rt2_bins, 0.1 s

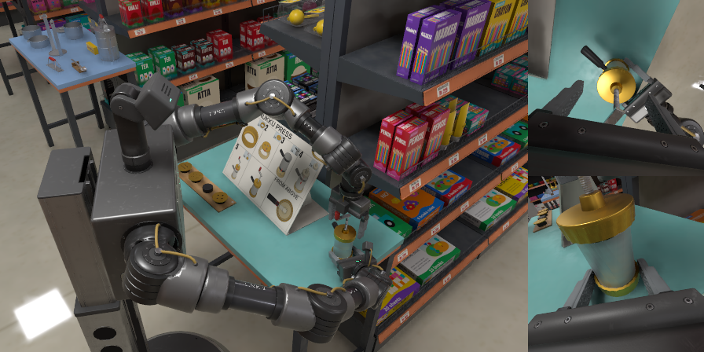R 614 28 839, -10 93 -34, 99 11 0, 67. L 613 34 957, 0 0 -100, 55 -84 0, 100. Base. Camera 181 -906 1929, 15 77 -62, 98 -18 0

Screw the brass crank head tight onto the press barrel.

0 128 128 128 128 128 128 129 128 128 128 128 128 172 24 128 128 128
